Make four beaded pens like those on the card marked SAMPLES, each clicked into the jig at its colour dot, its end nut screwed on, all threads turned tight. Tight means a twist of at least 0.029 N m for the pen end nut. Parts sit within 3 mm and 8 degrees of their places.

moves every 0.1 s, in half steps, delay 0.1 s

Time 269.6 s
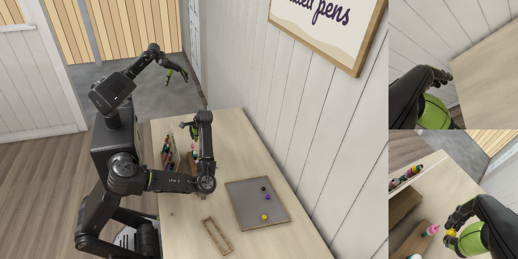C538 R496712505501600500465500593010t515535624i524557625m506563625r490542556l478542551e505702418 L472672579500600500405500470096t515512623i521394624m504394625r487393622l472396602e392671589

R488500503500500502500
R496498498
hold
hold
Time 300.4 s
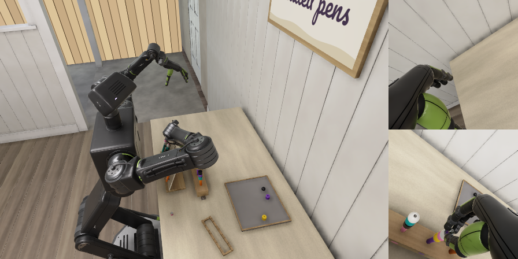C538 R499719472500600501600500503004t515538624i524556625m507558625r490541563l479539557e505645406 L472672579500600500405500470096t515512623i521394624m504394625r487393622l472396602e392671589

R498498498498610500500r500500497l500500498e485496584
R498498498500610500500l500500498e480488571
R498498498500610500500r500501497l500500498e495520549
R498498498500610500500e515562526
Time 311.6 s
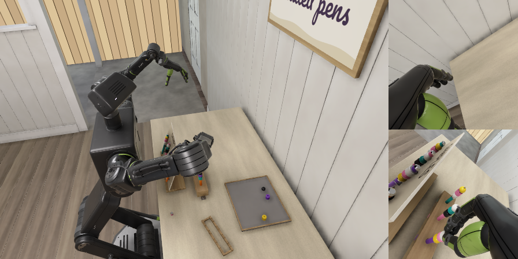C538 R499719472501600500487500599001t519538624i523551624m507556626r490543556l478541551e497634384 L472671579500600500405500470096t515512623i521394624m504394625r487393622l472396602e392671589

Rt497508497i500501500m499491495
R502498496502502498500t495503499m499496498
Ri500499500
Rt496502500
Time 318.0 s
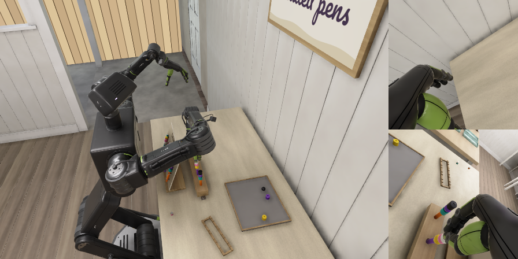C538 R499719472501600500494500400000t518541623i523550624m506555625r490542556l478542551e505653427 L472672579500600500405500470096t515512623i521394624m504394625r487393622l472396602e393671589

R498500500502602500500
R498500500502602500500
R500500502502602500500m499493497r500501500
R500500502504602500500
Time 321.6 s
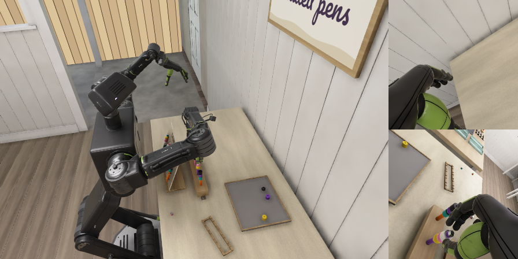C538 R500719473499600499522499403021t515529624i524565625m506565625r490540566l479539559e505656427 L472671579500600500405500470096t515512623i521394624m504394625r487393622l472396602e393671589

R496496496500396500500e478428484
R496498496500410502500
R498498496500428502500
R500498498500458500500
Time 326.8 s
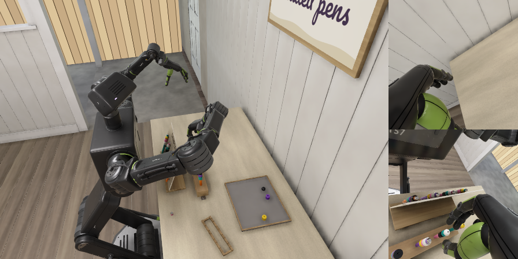C538 R499691472500600498420502560025t515527624i524567625m506567625r490541565l478540559e500637390 L472671579500600500405500470096t515512623i521394624m504394625r487393622l472396602e392671589

hold
Rl500499501
hold
hold
B498505500
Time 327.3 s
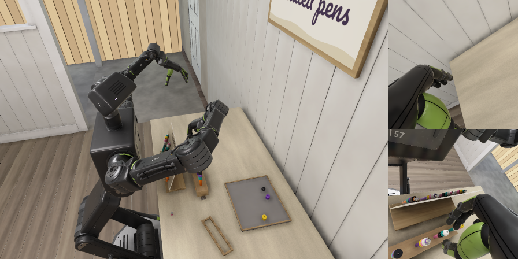C538 R500690472500600498420502560025t515527624i524567625m506567625r490540566l479539560e500636390 L472671579500600500405500470096t515512623i521394624m504394625r487393622l472396602e392671589

B495513500
B491524499
B487533499
B484542499
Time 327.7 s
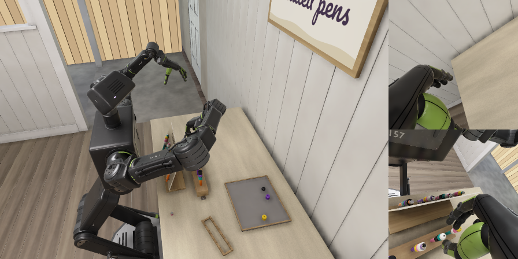C538 R496690476500600498420501560025t515527624i524567625m506567625r490540566l478539560e496636395 L468671584500600501405500470096t515512623i521394624m504394625r487393622l472396602e389671594

B482548500
B480553499
B479555499
B479556499
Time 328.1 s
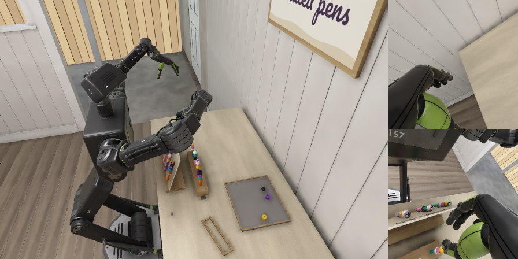C538 R483690497500600498420502560025t515527624i524567625m506567625r490540566l478539560e485636413 L456671604500600500404500470096t515512623i521394624m504394625r487393622l472396602e378671612

B479554499
B481550499
R499498494 B483546499
B485539499
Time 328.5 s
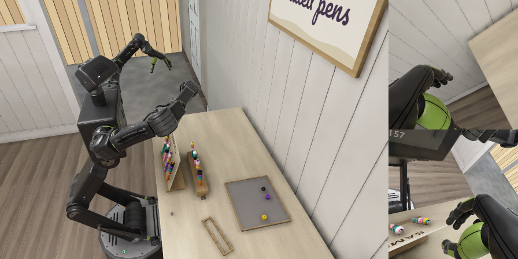C538 R470690518500600497420502561025t515527624i524567625m506567625r490540566l478539560e471636434 L442672625500600500404500471096t515512623i521394624m504394625r487393622l472396602e365671634

B488531499
B492521499
B496511500
hold
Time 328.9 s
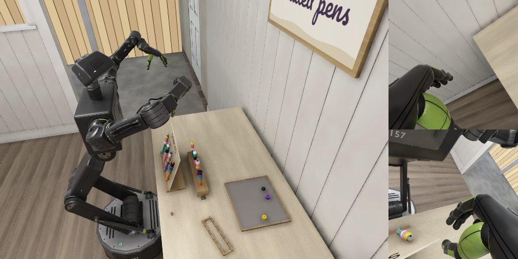C538 R463690528500600497421502561025t515527624i524567625m506567625r490540566l478539560e463636445 L436672636500600500404500471096t515512623i521394624m504394625r487393622l472396602e358671646

hold
hold
hold
hold
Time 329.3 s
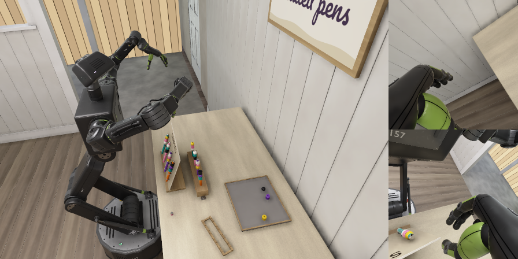C538 R464690527500600498421501561025t515527624i524567625m506567625r490540566l478539560e462636446 L437671635500600501404500471096t515512623i521394624m504394625r487393622l472396602e358671647

hold
hold
hold
hold
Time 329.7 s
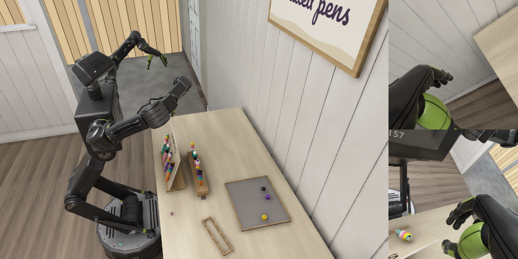C538 R463690528500600498421502561025t515527624i524567625m506567625r490540566l478539560e463636447 L436672636500600500404500471096t515512623i521394624m504394625r487393622l472396602e357671647

R500498496
R503498490
R509500477
R523502453500496500500
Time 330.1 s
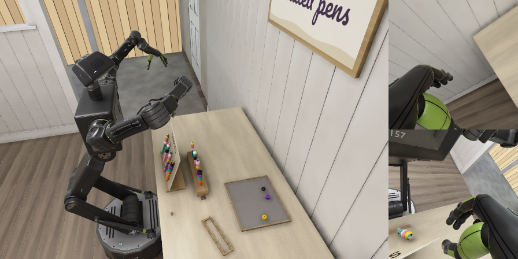C538 R464690527500600498421502561025t515527624i524567625m506567625r490540566l478539560e462636446 L436672636500600500404500471096t515512623i521394624m504394625r487393622l472396602e357671647

R535506432500492500500
R545508414500484500500
R550510406500476500500
R551512402500470500500
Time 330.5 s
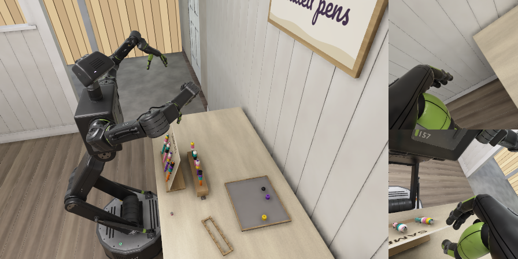C538 R473691512500600498415501553025t515527624i524567625m506567625r490540566l478539560e462640438 L436671635500600500404500471096t515512623i521394624m504394625r487393622l472396602e357671647

R551514402500466500500
R551516402500462500500
R551518400498462500500e503518488
R549520400498462500500e501514490
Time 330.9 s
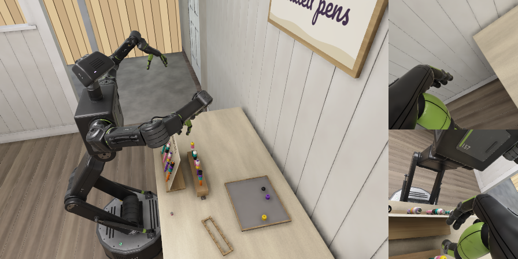C538 R486696489501600499404501527025t515527624i524567625m506567625r490540566l478539560e463647431 L436671636500600500404500471096t515512623i521394624m504394625r487393622l472396602e357671647

R547524400498462500500
R545528400498462500500
R545530402500462498500e499508494
R543536402500462498500e498490502
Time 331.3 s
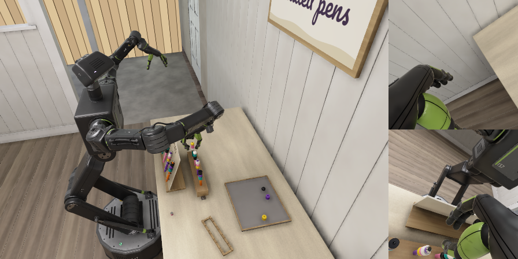C538 R495701470500600499400501503025t515527624i524567625m506567625r490540566l478539560e463651429 L436672635500600500404500471096t515512623i521394624m504394625r487393622l472396602e357671647

R539538403498462498500e499488506
R538544405498462500500e500504502
R534550406500462500500e503520494
R530554406500462498500
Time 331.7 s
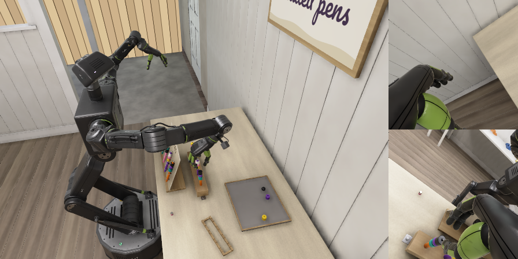C538 R504710450501600499403500476025t515527624i524567625m506567625r490540566l478539560e463651428 L436671636500600500404500471096t515512623i521394624m504394625r487393622l472396602e357671647

R525554405500462498500
R519552401498462498500
R513550400498462498500
R507544399500462500500
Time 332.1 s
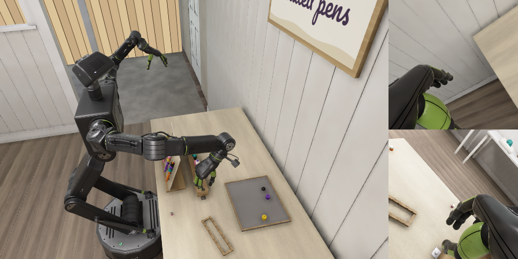C538 R510722429501600500413501450025t515527624i524567625m506567625r490540566l478539560e462656424 L436671635500600500404500471096t515512623i521394624m504394625r487393622l472396602e357671647

R500540395500462500500
R494536394500462498500
R488532395500462498500e459520442
R482526395500462498500e451526437
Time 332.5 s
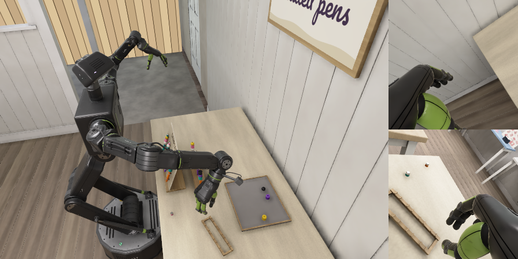C538 R510731407501600500430501428025t515527624i524567625m506567625r490540566l478539560e457660414 L436671635500600500404500471096t515512623i521394624m504394625r487393622l472396602e357671647

R476524394500462498500e444530436
R470520395500462498500e436530437
R468514395500462498500e429530440
R466512397500464498500e430526448
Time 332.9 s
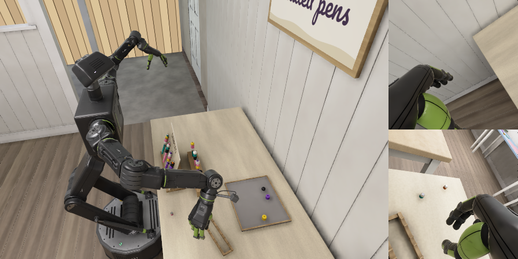C538 R504736384501600501453501412025t515527624i524567625m506567625r490540566l478539560e445666401 L436671635500600500404500471096t515512623i521394624m504394625r487393622l472396602e357671647

R464514397498464500500e428528454
R464518397498466500500
R464520397500472498500
R468522409500482498500
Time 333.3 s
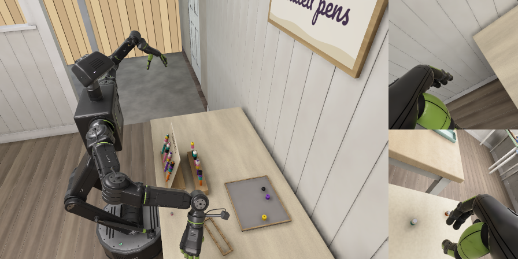C538 R497740361500600501477501403025t515527624i524567625m506567625r490540566l478539560e430672391 L436671635500600500404500471096t515512623i521394624m504394625r487393622l472396602e357671647

R474524427498490498500
R485524453498494498500
R493518477
R497508492
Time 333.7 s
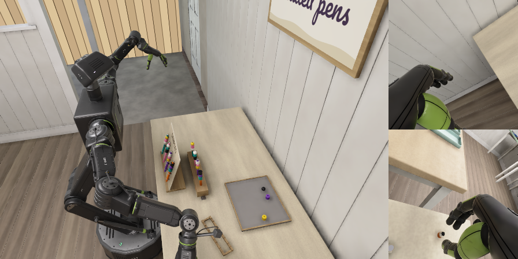C538 R493746347501600501484501401025t515527624i524567625m506567625r490540566l478539560e424674388 L436671635500600501404500471096t515512623i521394624m504394625r487393622l472396602e357671647

hold
R500498502
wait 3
R500498504
R501498506
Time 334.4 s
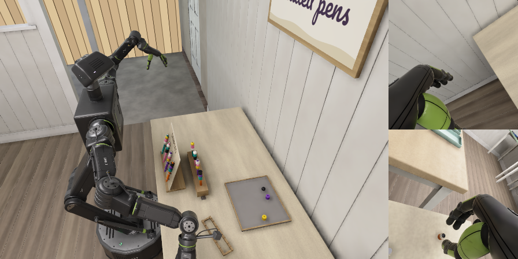C538 R493747346501600500484500401025t515527624i524567625m506567625r490540566l478539560e424675388 L436671635500600501404500471096t515512623i521394624m504394625r487393622l472396602e357671647

hold
hold
hold
R498504498
R498512496
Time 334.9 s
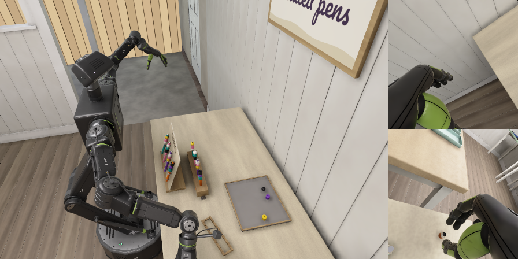C538 R493747347501600500484500401025t515527624i524567625m506567625r490540566l478539560e424675388 L436671635500600501404500471096t515512623i521394624m504394625r487393622l472396602e357671647

R500520498
R500526500
R498522500
R498514500
